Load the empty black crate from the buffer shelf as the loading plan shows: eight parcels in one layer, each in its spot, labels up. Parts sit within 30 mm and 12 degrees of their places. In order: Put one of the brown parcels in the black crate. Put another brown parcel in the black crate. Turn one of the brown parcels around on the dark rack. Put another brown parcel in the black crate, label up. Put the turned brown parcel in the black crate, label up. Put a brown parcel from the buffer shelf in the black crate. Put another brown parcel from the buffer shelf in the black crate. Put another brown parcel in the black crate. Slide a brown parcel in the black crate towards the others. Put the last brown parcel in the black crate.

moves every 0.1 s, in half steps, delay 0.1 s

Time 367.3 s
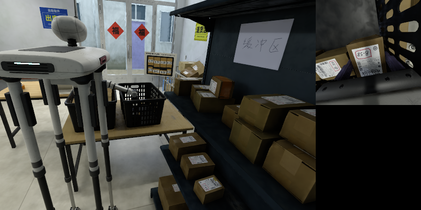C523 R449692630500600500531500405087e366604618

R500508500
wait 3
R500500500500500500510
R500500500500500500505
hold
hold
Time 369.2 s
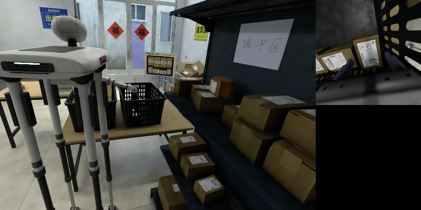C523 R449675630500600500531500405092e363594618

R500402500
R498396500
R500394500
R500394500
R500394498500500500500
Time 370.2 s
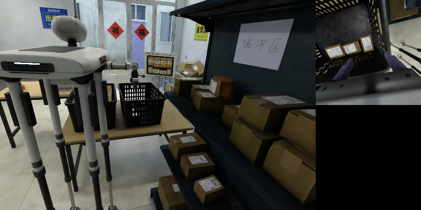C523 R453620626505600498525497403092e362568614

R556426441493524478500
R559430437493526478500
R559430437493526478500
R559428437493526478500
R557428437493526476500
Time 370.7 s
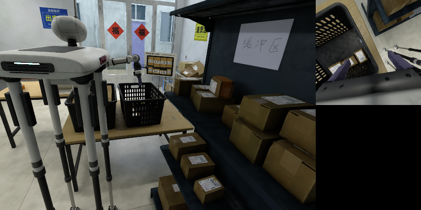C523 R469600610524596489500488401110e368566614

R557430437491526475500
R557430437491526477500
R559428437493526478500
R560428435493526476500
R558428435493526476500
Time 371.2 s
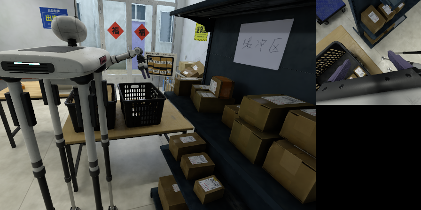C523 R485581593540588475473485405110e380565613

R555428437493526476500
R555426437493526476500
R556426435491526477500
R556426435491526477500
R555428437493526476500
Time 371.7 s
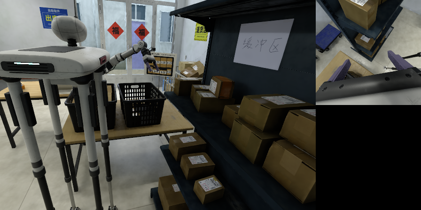C523 R500561575549576458448487416110e396564609

R555428437493526476500
R555426437493526476500
R555426437493526476500
R551428438493524478500
R543440446494520480500
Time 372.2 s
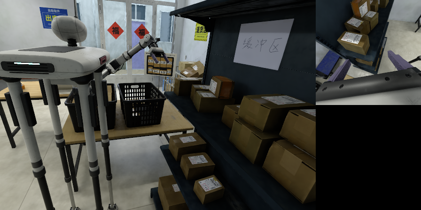C523 R515541559552562441427496432110e415560599

R532456460495516485500
R517476479
R505490495498502498500
hold
hold
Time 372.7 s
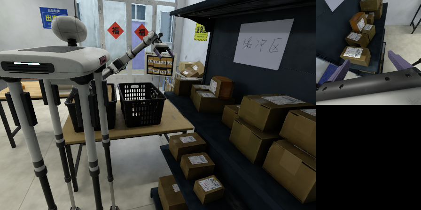C523 R520535553551558436422500437110e421559595

R500502500
B500496496
B501490490
B502483482
B503477475
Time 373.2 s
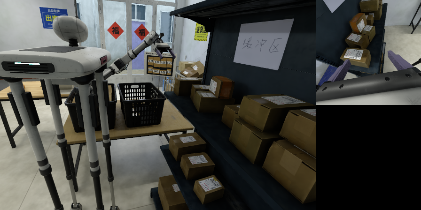C523 R525535550550558435420500440110e428559594

B504472469
B504467464
B504463460
B504460457
B504459456
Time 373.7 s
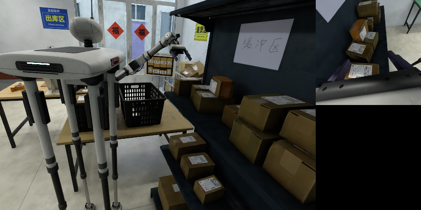C523 R550535534541558429414500450110e454559591

B505459456
B505461457
B504463459
B503466463
B503470467
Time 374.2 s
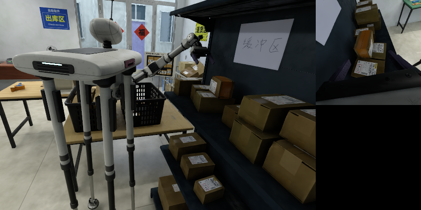C523 R582535506528558423406500465110e501559577

B503476473
B503482480
B502488487
hold
hold
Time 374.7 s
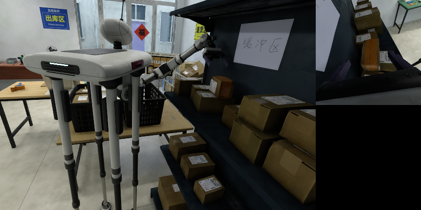C523 R593535494523558422404500472110e517559570

hold
hold
hold
R507530485
R510552474
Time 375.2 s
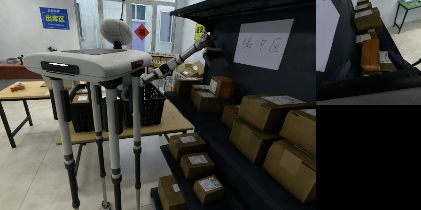C523 R593537493523558422404500472110e517560571

R511542480
hold
hold
hold
hold
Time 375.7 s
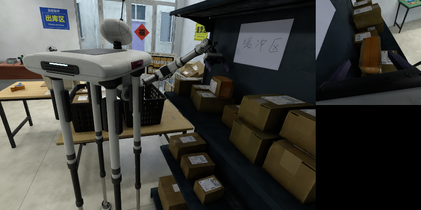C523 R594542491523558422404500472110e518563571

R500520500
R500540498
R502550492
R503548486
R506542481
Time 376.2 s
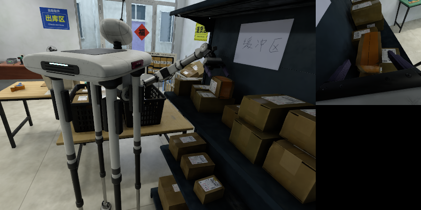C523 R595552489523558422404500472110e518569575

R507536479
R504532480
R504526484
R503520488
R504516493
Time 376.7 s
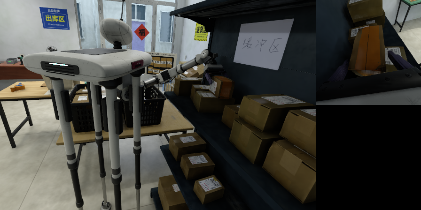C523 R596560484523558422404500472110e520573574

hold
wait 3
R500500500500500500460
R500500500500500500460
R500500500500500500460
hold
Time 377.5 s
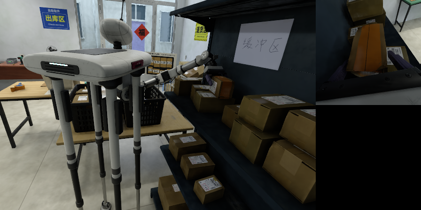C523 R596561484523558422404500472110e520573574

R500500500500500500460
R500500500500500500490
R500498498500500500490
R500490498500500500490
R500476500500500500490
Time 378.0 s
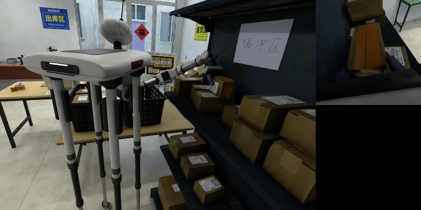C523 R596561484523558421404499472084e520573574

R498456500500500498490
R494440499500500498490
R490430498500500500490
R490426498500500500490
R491436496
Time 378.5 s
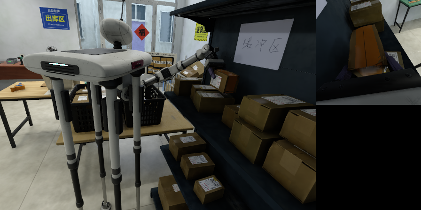C523 R595549484523558422404500472081e520566570

R493452496
R496474499
hold
hold
B500501501
B504502509
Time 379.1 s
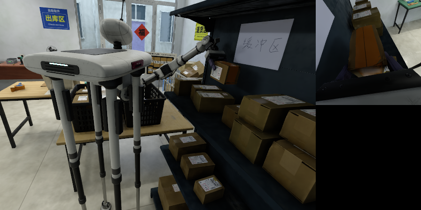C523 R594538483523558422404500472081e519559566

R500498500498500500500 B511505522
B519508538
B525511551
R497498505 B529513561
B531515566
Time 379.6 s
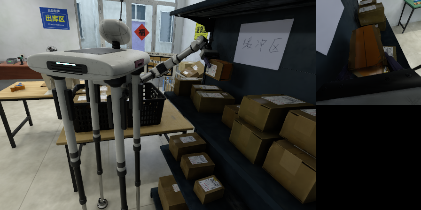C523 R591538508531558424407500462081e508559582

B532515568
B531514565
B527512558
B522510546
B515507532
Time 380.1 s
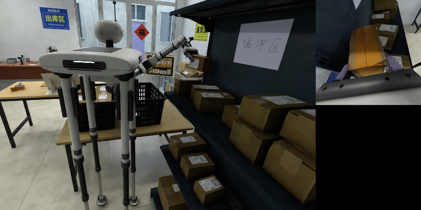C523 R572538568549557435420500440081e470560620

B508504517
B505501511
B511500519
B522502536
B532504550
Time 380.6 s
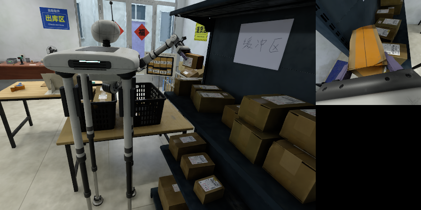C523 R564538584554558439425500434081e458559630

B536504556
B534503553
B526503542
B515502525
hold
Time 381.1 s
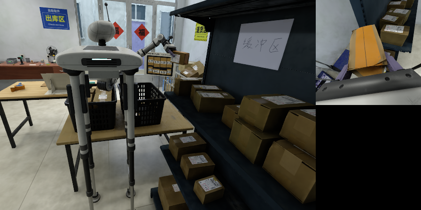C523 R541539626564557450438500421081e432560650

hold
hold
hold
hold
hold
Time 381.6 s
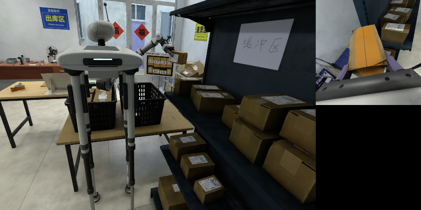C523 R541538627565558450439500421081e432559650

hold
hold
hold
R496520516510502502500
R493542531519504506500
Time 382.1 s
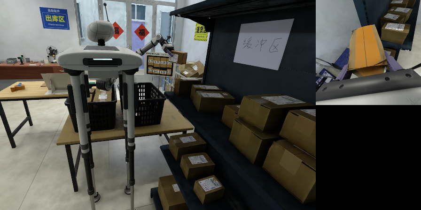C523 R541539627564558450439501421081e432559650

R489560547526504510500
R488572555532504513500
R485576556534506514500
R485574558534506514500
R483572560534506514500
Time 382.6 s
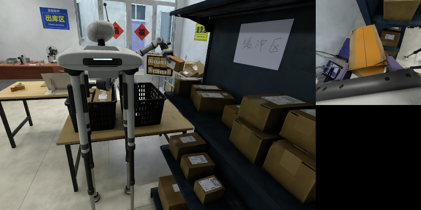C523 R537557640555576466434515426081e429560651

R478570561533506516500
R471570563533508518500
R467568566531508519500
R462564567530510521500
R458562568528510521500
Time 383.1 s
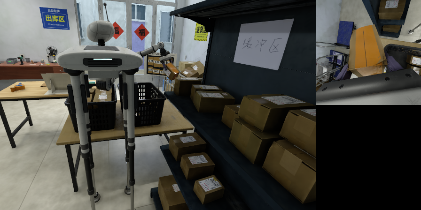C523 R530576657539591488426524437081e426561653

R452560569528510523500
R447558570525510524500
R443552571525512526500
R439550570522512528500
R433546569520510529500
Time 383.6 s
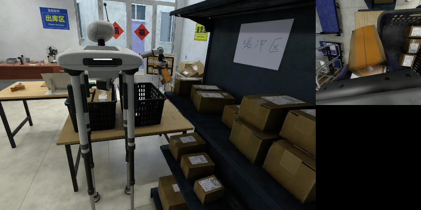C523 R516592676516598509415519452081e421562655

R427544570520510529500
R423540567518512531500
R422536566515512532500
R418532564513512534500
R414528563513510534500
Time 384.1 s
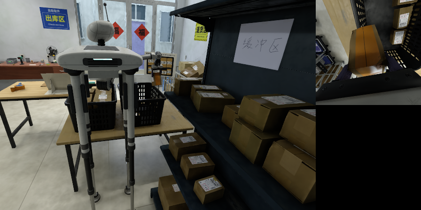C523 R495604694490596524407499463081e415562657

R411524560511510535500
R407520557508508537500
R406516555506508536500
R402512552504508536500
R401508548502508535500
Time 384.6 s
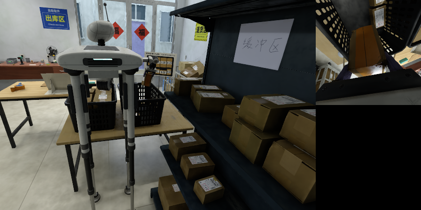C523 R473610709464587533408474470081e410561658

R400504545502506537500
R399500541499506539500
R399498539498504538500
R399496539498504536500
R404502536498504534500
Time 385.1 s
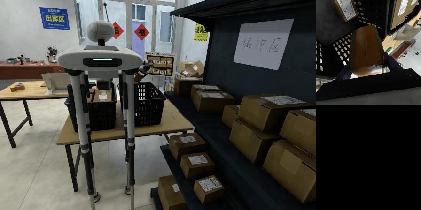C523 R442611721436568536423441476081e400559658

R424530528498504528500
R450560520498502520500
R477588509
R495602503
R500606500
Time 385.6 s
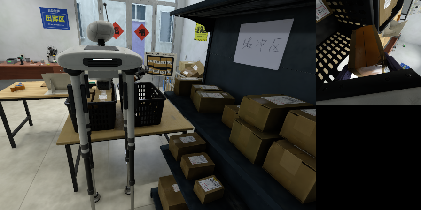C523 R427626727426557536435427479081e398568661

R500608500
R500608500
R502604498
R502586498
R500564500
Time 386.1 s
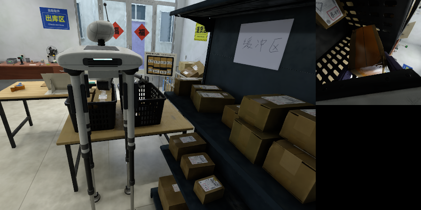C523 R427654727426557536435428479081e401584665

R500532500
hold
hold
R500498498502500502500
hold
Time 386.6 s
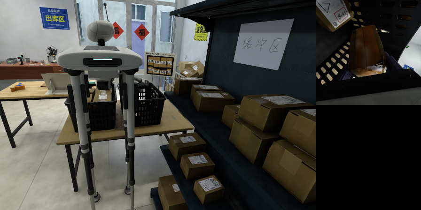C523 R427661727426556536435427478081e402586665

R494508501498496502500
R482520506492492500500
R478538507490490500500
R484556507494492499500
R491570502498496500500
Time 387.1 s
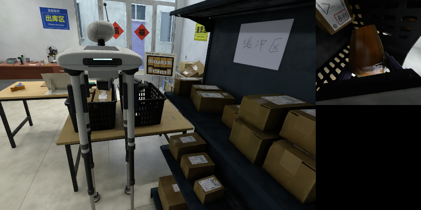C523 R424669728424558528436427478081e403593665

R496574501e511558498
R500574500
R500570500
R500560500500500500500
R500546498
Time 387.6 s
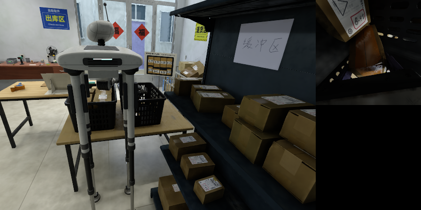C523 R423686728424558528436426478081e407604664

R500532500
R500522500
R500514500
hold
R500504500
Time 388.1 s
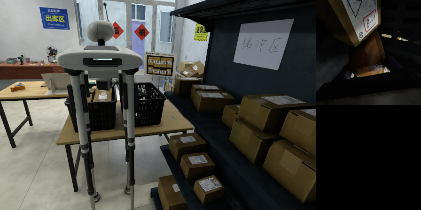C523 R423693728423558528436426478081e410611663

hold
hold
R498504500498500498529
hold
hold
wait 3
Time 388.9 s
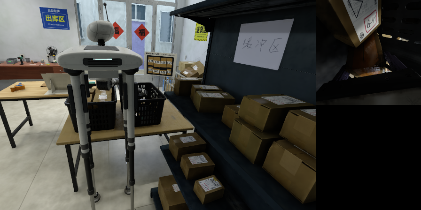C523 R423694728423558528436426478106e410611663

hold
hold
R500506500
R496520499
R498528500
